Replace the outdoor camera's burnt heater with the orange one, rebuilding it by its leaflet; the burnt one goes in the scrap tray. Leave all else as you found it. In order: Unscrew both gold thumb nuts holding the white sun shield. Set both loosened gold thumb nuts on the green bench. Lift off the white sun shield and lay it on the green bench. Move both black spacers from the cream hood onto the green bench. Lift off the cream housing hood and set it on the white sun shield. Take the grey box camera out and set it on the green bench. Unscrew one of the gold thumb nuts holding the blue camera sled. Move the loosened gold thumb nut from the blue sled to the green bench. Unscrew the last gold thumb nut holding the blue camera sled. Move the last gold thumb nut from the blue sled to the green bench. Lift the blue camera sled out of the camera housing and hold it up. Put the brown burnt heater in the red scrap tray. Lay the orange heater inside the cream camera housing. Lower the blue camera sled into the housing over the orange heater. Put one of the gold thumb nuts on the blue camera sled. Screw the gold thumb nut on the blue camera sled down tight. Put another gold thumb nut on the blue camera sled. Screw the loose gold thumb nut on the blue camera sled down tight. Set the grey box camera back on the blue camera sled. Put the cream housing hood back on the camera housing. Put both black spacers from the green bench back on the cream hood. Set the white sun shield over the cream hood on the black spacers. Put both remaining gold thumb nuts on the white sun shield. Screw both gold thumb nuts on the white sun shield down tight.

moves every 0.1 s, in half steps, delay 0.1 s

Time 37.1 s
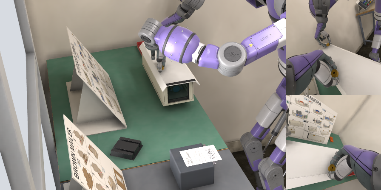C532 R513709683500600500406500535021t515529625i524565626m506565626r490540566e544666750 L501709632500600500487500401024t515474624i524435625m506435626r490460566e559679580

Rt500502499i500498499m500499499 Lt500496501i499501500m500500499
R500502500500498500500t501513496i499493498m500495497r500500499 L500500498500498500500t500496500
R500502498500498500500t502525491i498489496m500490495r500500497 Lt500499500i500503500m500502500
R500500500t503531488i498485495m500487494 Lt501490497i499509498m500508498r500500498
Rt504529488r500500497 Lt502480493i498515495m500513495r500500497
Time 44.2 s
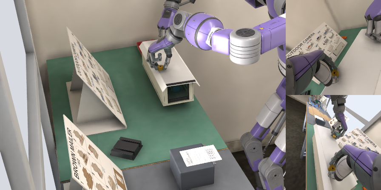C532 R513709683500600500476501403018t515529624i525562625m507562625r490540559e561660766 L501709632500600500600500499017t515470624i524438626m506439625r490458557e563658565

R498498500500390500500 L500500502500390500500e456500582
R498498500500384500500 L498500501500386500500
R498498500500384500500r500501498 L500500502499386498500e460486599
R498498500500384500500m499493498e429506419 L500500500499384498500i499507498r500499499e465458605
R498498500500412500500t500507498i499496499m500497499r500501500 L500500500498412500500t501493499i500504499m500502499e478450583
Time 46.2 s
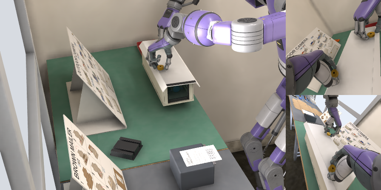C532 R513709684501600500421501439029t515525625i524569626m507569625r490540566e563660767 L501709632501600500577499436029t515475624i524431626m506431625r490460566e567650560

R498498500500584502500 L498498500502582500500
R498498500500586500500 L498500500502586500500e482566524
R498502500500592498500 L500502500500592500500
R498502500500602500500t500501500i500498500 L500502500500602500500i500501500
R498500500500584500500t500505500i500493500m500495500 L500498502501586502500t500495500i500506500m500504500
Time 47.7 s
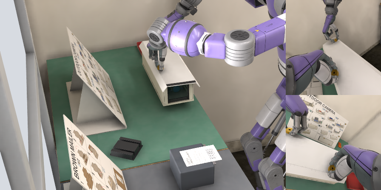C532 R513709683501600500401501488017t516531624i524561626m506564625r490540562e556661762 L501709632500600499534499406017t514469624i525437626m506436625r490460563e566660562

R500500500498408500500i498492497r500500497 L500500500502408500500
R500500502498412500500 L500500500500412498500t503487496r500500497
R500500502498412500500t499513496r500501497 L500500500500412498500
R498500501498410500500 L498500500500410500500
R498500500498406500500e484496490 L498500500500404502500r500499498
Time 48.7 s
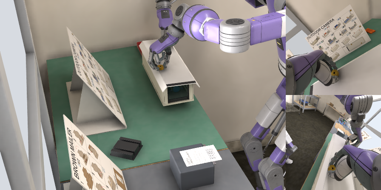C532 R513709684499600500535500406017t516530624i524561626m506563625r490542556e551662758 L501709632500600501583500556017t515470624i525439625m506437625r490458556e556653578

R499500498500380498500 L498500500499382498500t504486496r500499499e469482606
R499500498500414500500 L500498500499414498500e481470580
R499500498500458500500 L500498500498458500500
hold
Lt504489497i498507498m500504498
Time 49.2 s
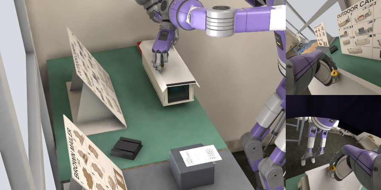C532 R513709684500600499582500442017t516530624i524561626m506563625r490543556e542663746 L501709632500600500537500593017t515470624i525439625m506437625r490457555e552650594

Rt497512497i499493498 Lt503490497i498506498
Rt499505499i499497499m500497499 L499500498502502500500t501495499i499503499m500502499
R499500498500504500500t500499500i500501500m500501500 L499500498502504500500t499500500i501500500m500500501
L499500498500506500500t500501500i500499500m500499500
R499500498500506500500t500499500i500502500m500502500 L498500500500506500500t500501500i500498500m500498500
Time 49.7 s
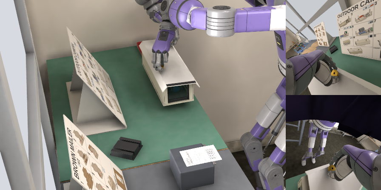C532 R513709684500600499581500441020t516529624i524562626m506564625r490543556e542663746 L501709632500600501539499592019t515472624i525438625m506437625r490457555e552650593

R500500498502536499500t500498500i500502500m500502500 L498500500500534500500t500501500i500497500m500497500
R500500500502578499500t500496500i500504500m500504500e542494555 L500500500500576500500t500503500i500496500m500496500e517482438
R502500500500606500500i499504500 L502500499500606500500
R502500500500612502500t500498500 L502500499500614500500t500503499e537484406
R500500500498614500500t499500500i500503500r500498504 L500500500500614500500t500500499i500497500r500501502
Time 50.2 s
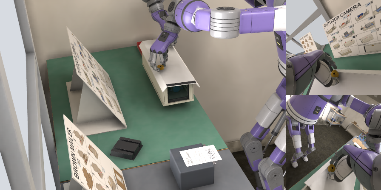C532 R513709684500600501528501404029t516525624i524568626m506568625r490543556e552661759 L501709632500600500587500549028t515476624i525433625m506432625r490457555e557647578

R500500500498610500500r500499505 L500500500502610500500t500499500m500499500r500501505
R500500500498604500500t499500500r500500506 L502502500502606500500i499498500r500501505e542504428
R500498498498600501500r500499506 L500500498502602500500t500500501r500501505
R502498499498594500500 L500498500502596500500r500501505e527494463
R502500500500588500500m501501500r500499503 L498500500502586500500r500501505
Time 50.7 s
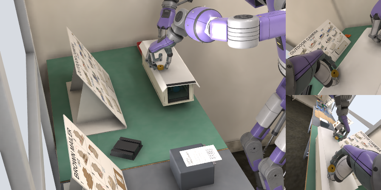C532 R513709683500600500441500419029t515525624i524569626m506569625r490541564e564659768 L502709632501600500591499459029t515475625i524431625m506431625r490459562e566647562

R498500500500584500500 L496498499502582500500
R498500500500584500500r500500501 L498502500502582500500
R498500500500584500500e460502470 L498498500502584500500e490564506
R498500500500584502500 L500500500500584500500e482582524
R498500500500592500500 L500502500500592500500
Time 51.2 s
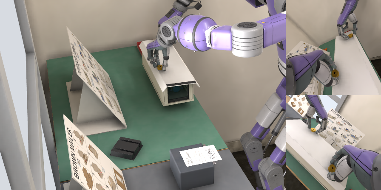C532 R513709684500600500403500474030t515525624i524569626m507570625r490540566e556660762 L501709632501600500547500412030t515476625i524431625m506431625r490460566e565659562

R498500500500602500500t500501500i500497499m500499500 L500500500500602502500t500498500i500501500
R498500500500582500500t500505500i500493499m500495500 L500500502501582502500t500494500i500505500m500504500
R500500500502542500500 L500500502500542500500
R502500500502514499500m500495500 L500500500498514500500t500494500i500505500m500504500
R502500500500506498500t500499500i499496500m500495500 L502500500498506501500t500500499i500505500m500504500
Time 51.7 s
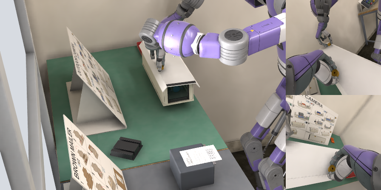C532 R512709683500600500406500534022t515527625i524563625m507565625r490540566e545663750 L501709632501600501488501401021t515471625i524435626m506435625r490460566e559664574

R498500500500504500500i499501500m500495500 L500500500500504502500i500501500m500504501
R500500500500502500500t500505499i499499500m500499499 L500500500500502500500m500504500
R502502500500470500500t500511498i499497499m499497498r500500498 L500500498500470500500t501498500i500503500m500500499
R502502500500424498500r500500497e553484562 L500502498498424500500t501493499i499506499m500501499r500500499
R500500500500400500500m500496498 L500500498498400500500t501490498i499506498m500502498r500500497
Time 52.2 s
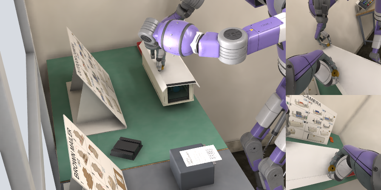C532 R512709683500600500403500523019t516528624i523563625m506563625r490540565e549661755 L501709632500600500499500400020t515472624i524436626m506437625r490460566e562663569

R500498500500400500500t500510498i500496499r500500497 L500498500502400500500t501490498i499507498m500505498e537470439
R500500500500408502500t500511497i500494498m500495498r500500497 L500500500502408500500t503489498i499507498m500506498r500500497
R500500500498410500500t500512496m500494498 L500500500502412500500t503488497i499508498m500506498r500500497
R500500502498412500500t500513496i499494498r500500497 L500500500500414500500t503486496i498508497m500506498e506480491
R500500502498412500500 L500500500500412500500r500500497
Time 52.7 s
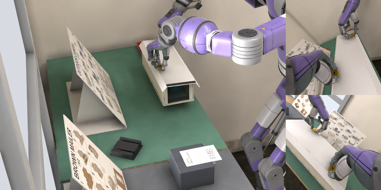C532 R513709683501600500423501436018t516530624i524562625m507563625r490540560e563659767 L501709632500600500579499439017t514470624i525437626m506438625r490459561e567656559

R498500500498412501500r500501497 L500500502502410500500
R498500500500408502500 L500498502502406500500t503487496r500499497
R498500500500402502500e466502478 L500498502500400500500e465494553
R498500500500394500500r500501499 L498500501500396500500
R498498500500388500500 L498500501500390500500r500499498e456496582
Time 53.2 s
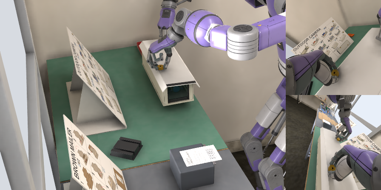C532 R513709684500600500486500401018t516529624i524562625m507563625r490541557e558660764 L501709632500600501600500510017t514470624i524437625m506438625r490459557e561655569

R499500498500384500500 L498498501500386500500
R499500498500384500500 L498498501499384498500e459502601
R500500498500382500500t499511497r500501499 L498500501499382498500t503487496i499507498m500504498r500499500e466480607
R500498498502416500500t499505498i500497499m500498499 L498498500498418500500t502494498i500503499m500502499e479466579
Rt499500500i500501500m500501500r500499500 L498498500498464500500t501500500i500499500m500499500r500500501e493470537
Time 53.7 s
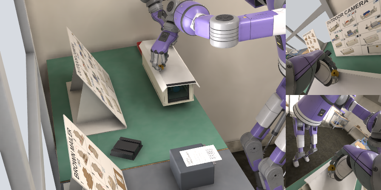C532 R512709684500600498576499435019t516529624i524563625m507562625r490543556e542662747 L501709632500600501546499589018t513471624i524438625m506438625r490457556e552652592

R500500498502494499500t500499500i500501500r500499501 Lt501501500i500498500r500501500
R500500500502504499500t500499500i500502500m500502500 L500498500500504498500t501501500i500497500m500498500e502482500
R500500500502536500500t500499500i500502500m500503500 L500500500500536500500t501501500i500497500m500498500e508478473
R500500500502578500500t500498500i500503500m500504500 L500500500500576500500t501503500i500496500m500496500
R501500502500606500500t500498500 L502502500500604498500t501503500
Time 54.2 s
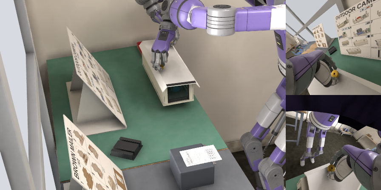C532 R512709683500600500563500423025t516526624i524566625m507566625r490542557e545662751 L501709632500600500561500579025t513475624i524434625m506435625r490458556e554647587

R501500502500614500500t499498500i500502500m500503500r500499503e572490577 L502500500502614499500i500497500m500497500r500500501
R502500500500610500500t499499500i500502500r500499505 L500500500502612500500t501500500m500498500r500501505
R500500500500610500500r500499505 L500500498502610500500r500501505
R500500500498606500500r500499506 L500498500502606500500t501499500m500499500r500501506e542506428
R502498500498598501500 L500498500502598500500r500501505
